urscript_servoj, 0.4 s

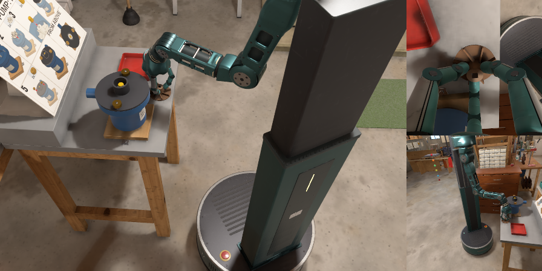R joints -39 7 88 -12 -57 -161, 411 243 34, 0 0 -100, -92 -38 0, 23, tips 0 -19 153, 18 10 154, -17 10 154. Torso joints 774. Base. Camera -533 507 1050, 54 -25 -81, -42 -91 0
servoj([-0.6798, 0.1281, 1.5380, -0.2128, -0.9989, -2.8022])
rq_move(216)
set_thumb([0.000, -0.019, 0.153])
set_index([0.018, 0.010, 0.154])
set_middle([-0.017, 0.010, 0.154])
set_torso([0.774])
set_base([0.000, 0.000, 0.0000])

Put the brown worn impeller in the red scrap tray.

servoj([-0.6800, 0.1271, 1.5663, -0.2095, -1.0255, -2.8085])
rq_move(245)
set_thumb([0.000, -0.006, 0.146])
set_index([0.000, 0.000, 0.144])
set_middle([0.000, 0.001, 0.143])
set_base([0.000, 0.000, 0.0003])
